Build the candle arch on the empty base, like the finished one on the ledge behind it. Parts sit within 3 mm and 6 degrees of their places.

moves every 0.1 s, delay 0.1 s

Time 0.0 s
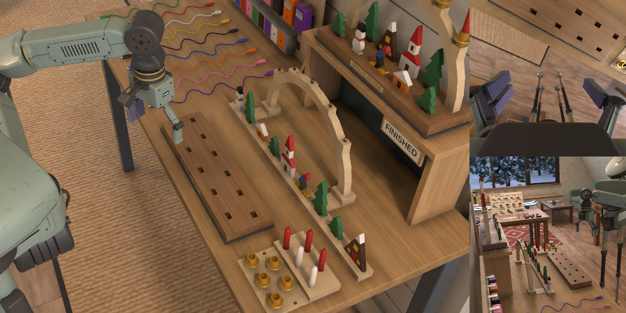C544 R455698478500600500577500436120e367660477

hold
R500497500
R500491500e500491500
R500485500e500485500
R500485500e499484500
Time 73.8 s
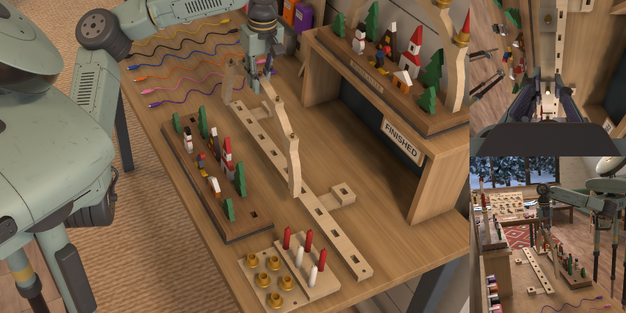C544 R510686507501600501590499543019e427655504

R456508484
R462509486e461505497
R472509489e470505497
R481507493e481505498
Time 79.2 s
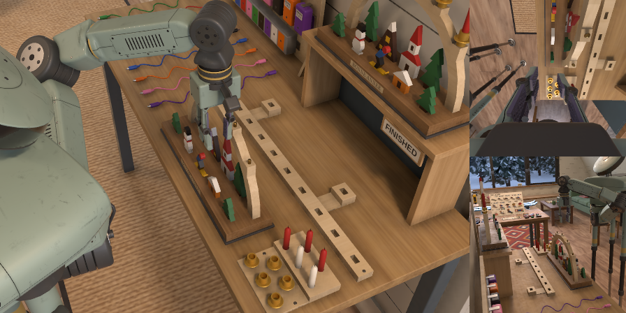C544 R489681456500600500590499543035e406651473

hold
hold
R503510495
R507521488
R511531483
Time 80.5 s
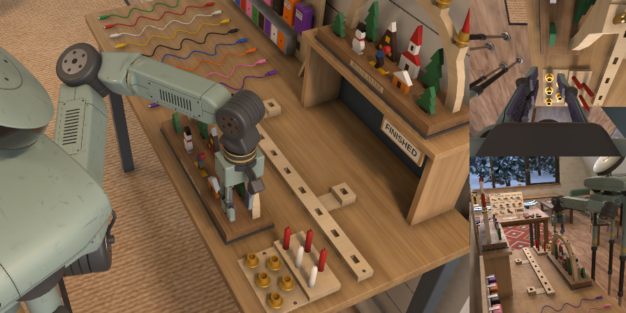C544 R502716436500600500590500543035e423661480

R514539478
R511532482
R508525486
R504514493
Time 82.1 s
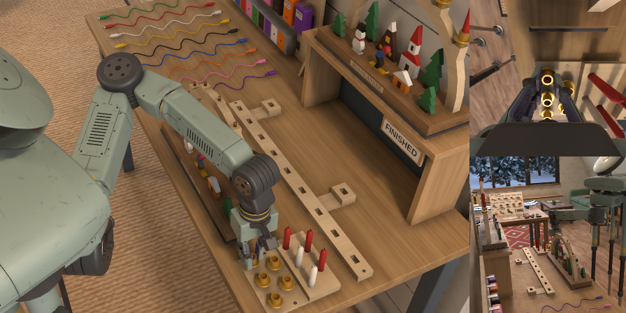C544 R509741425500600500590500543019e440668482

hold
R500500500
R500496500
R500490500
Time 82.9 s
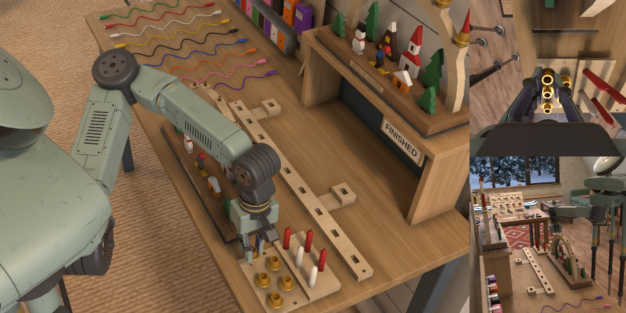C544 R508733425500600500590499543018e438665481

R486461532
R483461537
R482462540
R482463541
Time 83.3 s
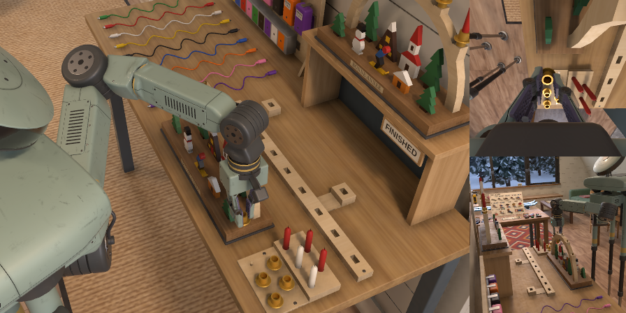C544 R502718439501600500590499543018e424662481

R482464543
R481465544
R481467546
R482468546
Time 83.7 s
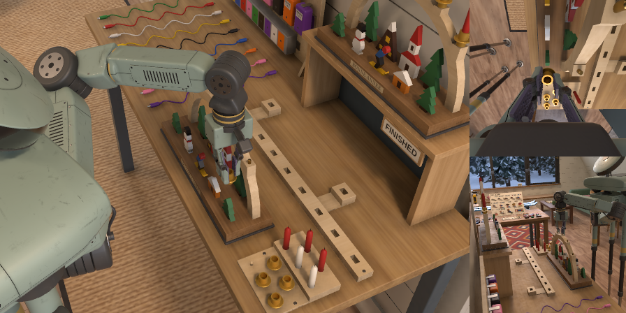C544 R495703456501600500590499543018e410662479

R482470547
R482471548
R483473549e488489492
R484475552e490482489
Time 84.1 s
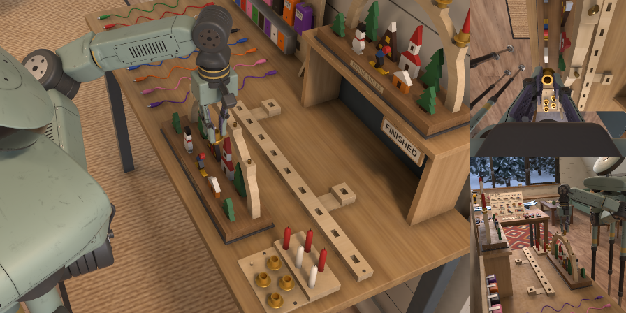C544 R487690475501600499590500543018e403662477

R484479552e495486492
R484482554e500494497
R484485556
R484489557
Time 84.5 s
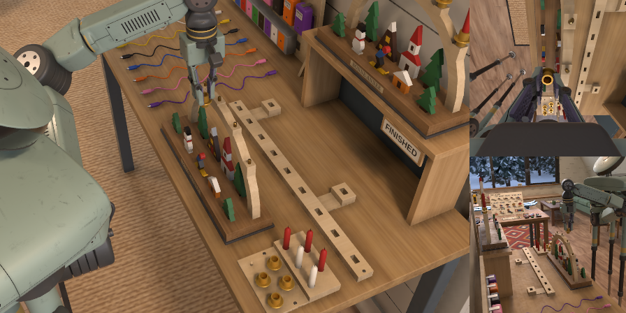C544 R480682496501600499590500543018e400658474

R484496557
R485503558
R487513557
R490521552
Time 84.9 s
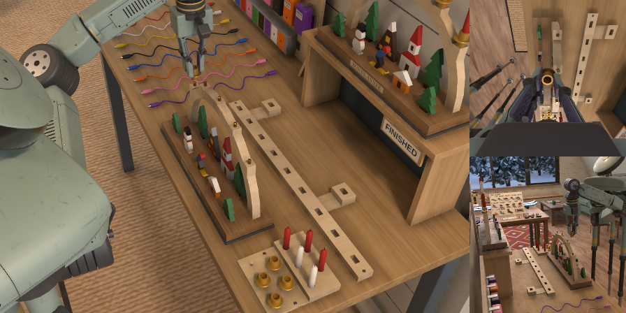C544 R474680519501600499590500543018e404659476

R494528542
R498530532
R503526517e503506503
R505519505e499498499
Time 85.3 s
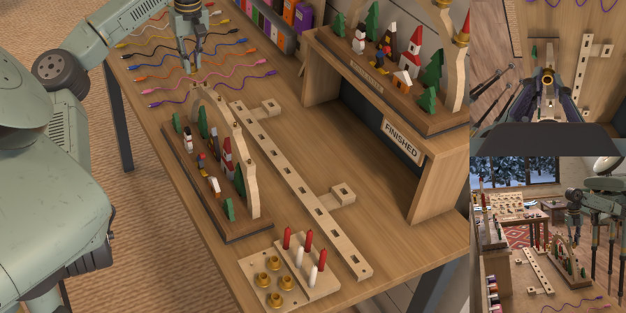C544 R471691535500600499590500543018e408664479

R504510499e497496498
R501504499500500500500e498498499
hold
hold
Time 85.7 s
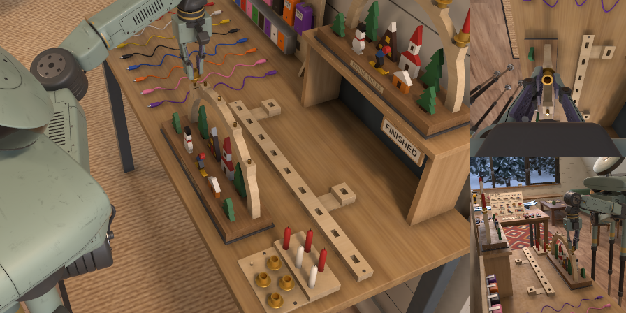C544 R472695535500600500590500543018e408663479

hold
R501502500
R501504500
R500506500
R500506500
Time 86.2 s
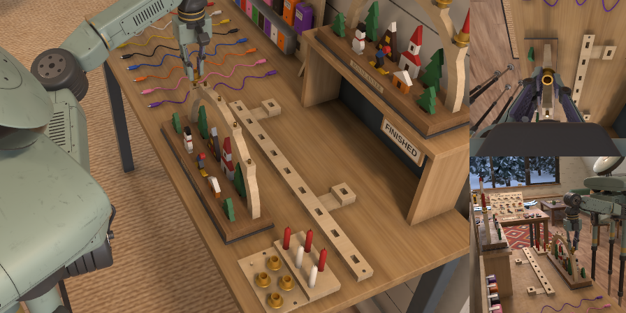C544 R473696535500600500590500543018e408663479

R500505500
R500505500
R500505501
R500505501
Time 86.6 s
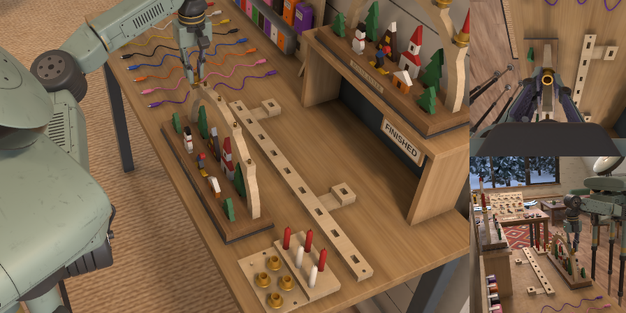C544 R472698535500600500590500543018e407665479

hold
hold
R500501500500500500510
R500501500500500500508
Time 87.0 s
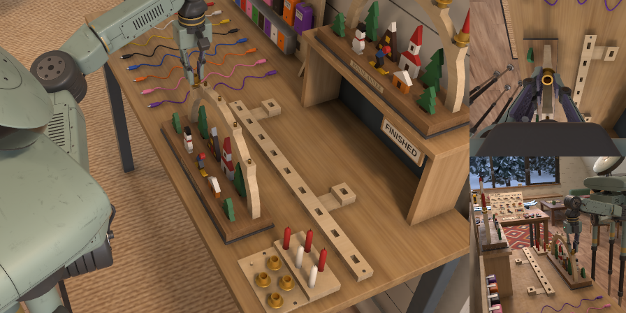C544 R473699535500600500590500543018e407665479

hold
hold
R500498499500500500509
R500489497
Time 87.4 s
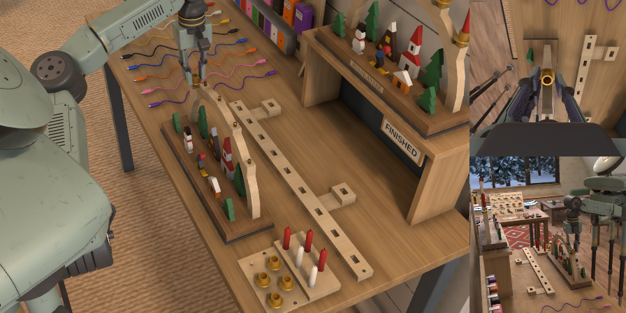C544 R473699535500600500590500543026e407665479

R500479492
R494475481
R488478468
R485484457
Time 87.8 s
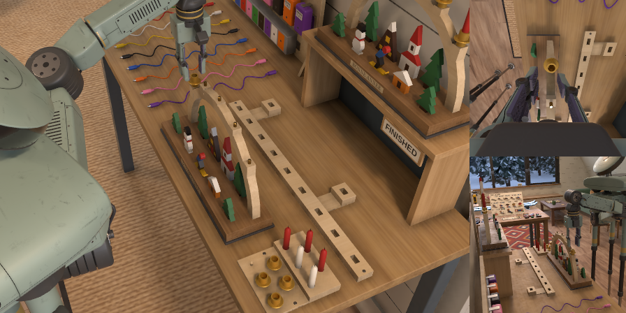C544 R471692530500600500590500543035e406662478

R487489448
R493498444
R500506442
R508512444
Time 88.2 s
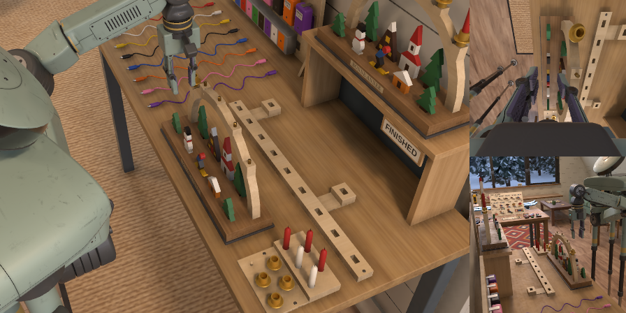C544 R467688509500600501590499543035e392659471

R513516444
R517520445
R520522448
R523523449e507497502
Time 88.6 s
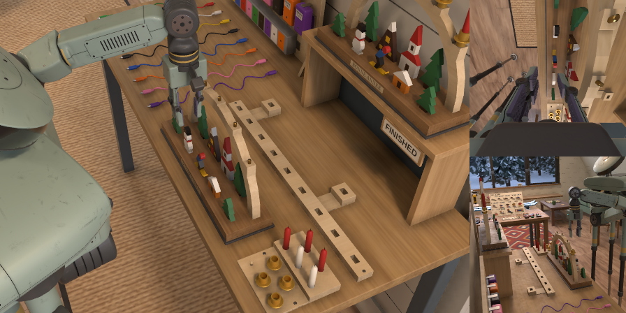C544 R472695487500600501590500543035e387659469

R524524450
R524524451
R526526451e524505514
R526525454e530512519
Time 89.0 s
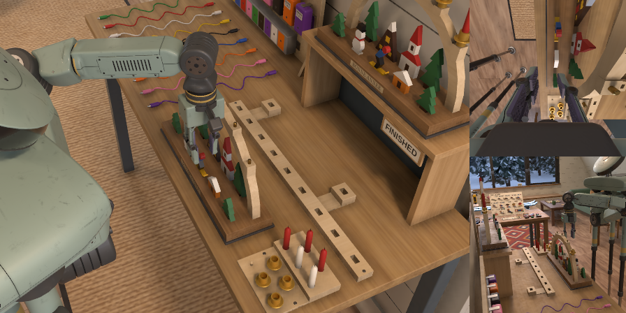C544 R482705467500600501590500543035e392658470

R526526454e534509517
R527526453e540510517
R527525454e545512516
R528526454e550509513
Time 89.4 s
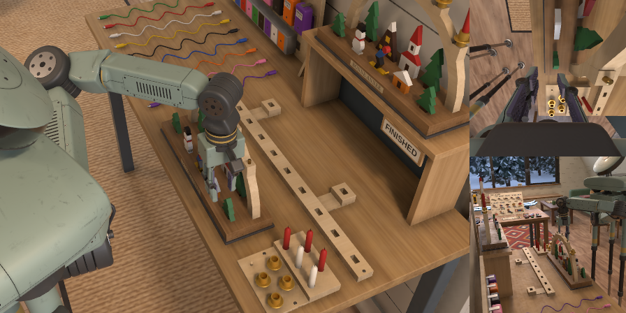C544 R493715448500600501590500543035e406661477

R526526456e550503507
R526525455e555512507
R527526455e559515504
R527526456e558510499
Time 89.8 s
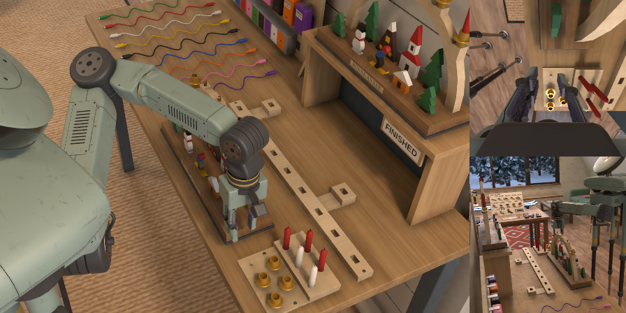C544 R504726429499600500590500543035e428664482

R524523461
R519518468
R514513477
R508507488
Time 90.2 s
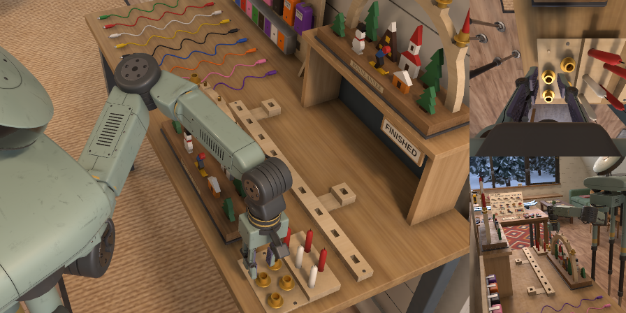C544 R513735414499600500590500543035e450667480

hold
hold
hold
hold
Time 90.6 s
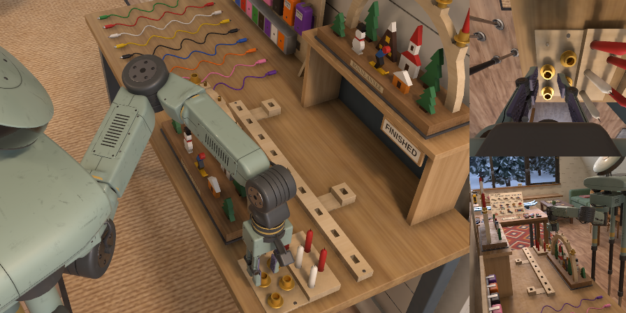C544 R514736412500600500590500543035e454667479

R500507500500500500492
R500513500
R500514500
R500509501500499500469
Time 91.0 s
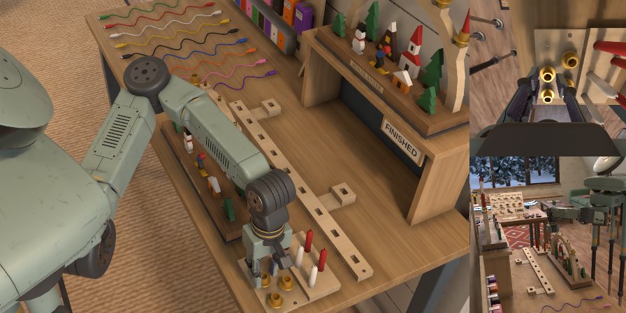C544 R514739412500600500590500543027e454668479

R500505500
R500502500
hold
R500501500
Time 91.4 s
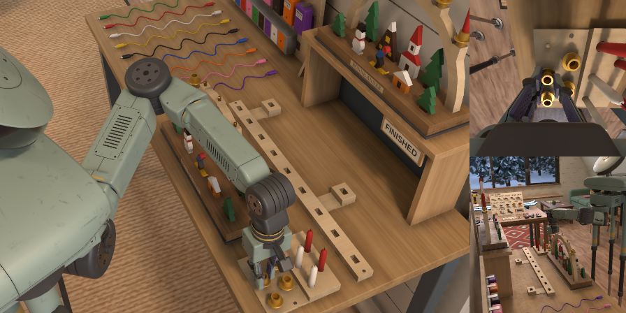C544 R514741413500600500590500544018e454669479

hold
hold
R500496500
R500490500
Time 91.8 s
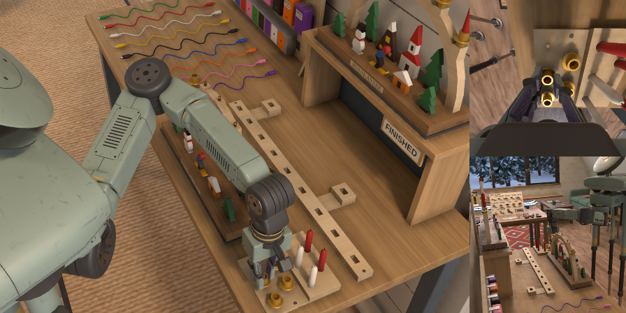C544 R514741413500600500590500544018e454669479

R500482500
R499477502
R495472511
R491469521
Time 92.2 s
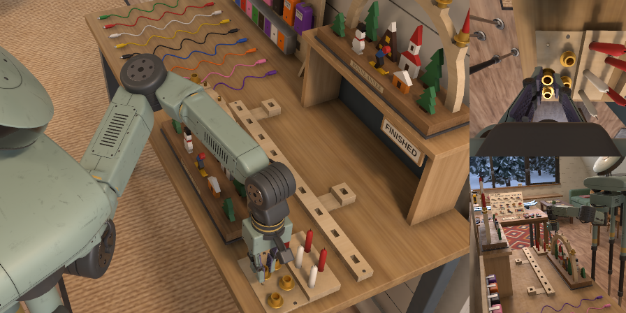C544 R514733413500600500590500544018e453666479

R486466531
R483464538
R481464542
R481466543
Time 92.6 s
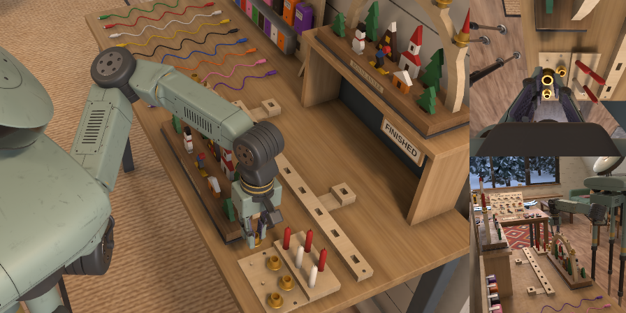C544 R508719426500600500590500544018e438663481

R480467545
R480469545
R480469546
R481470546
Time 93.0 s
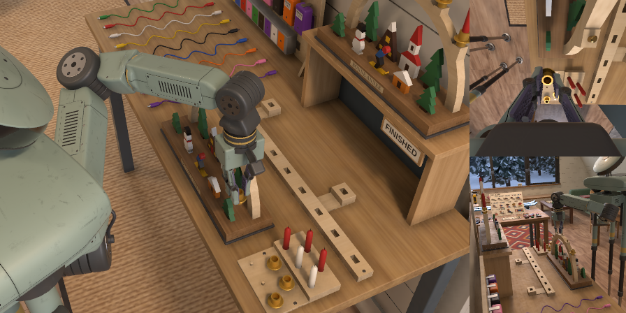C544 R500706444500600500590500544018e421664481

R481471548e470494493
R480472549e470486488
R481473549e475489490
R482474549e482493492
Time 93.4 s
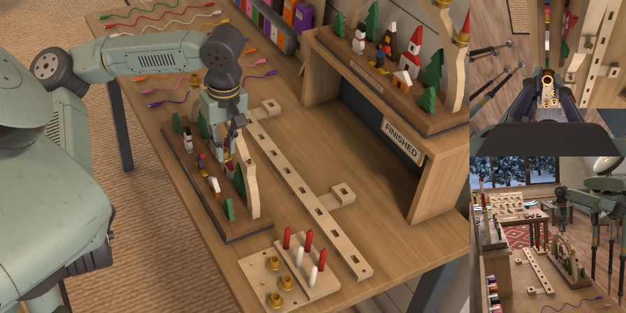C544 R492694463500600499590500544018e408662478

R483476551e484486489
R484478551e489486490
R485480554e495492495
R486484556e502498500
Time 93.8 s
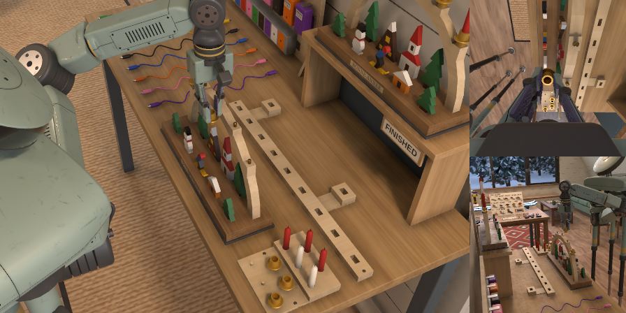C544 R485684484500600499590500543018e402658475

R490489556
R493494553
R496500551
R499505545
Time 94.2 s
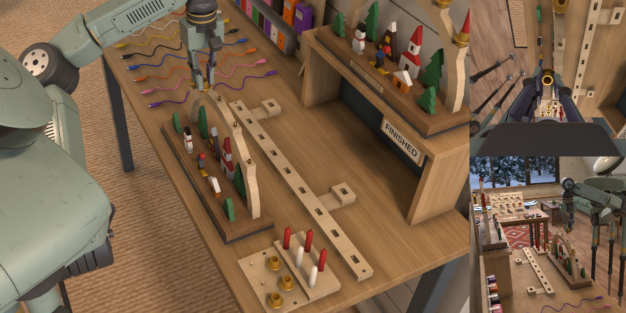C544 R480680506500600499590500543018e404658475

R501508533
R502509520
R502507509
hold
